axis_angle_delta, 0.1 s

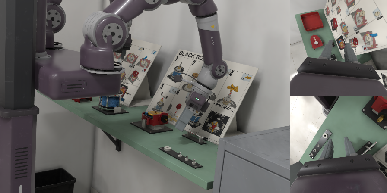R 360 -217 69, -42 16 -89, 64 75 -16, 36. L 425 289 217, 35 61 -71, 86 -50 -1, 40. Base. Camera -615 -1272 511, 59 77 -24, 80 -59 8

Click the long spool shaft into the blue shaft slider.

right position: 3.3 -0.8 -0.1; rotation: 0.15 -0.16 -0.98 21.0
left position: 0.0 0.0 0.0
base: 0.0 0.0 0.0
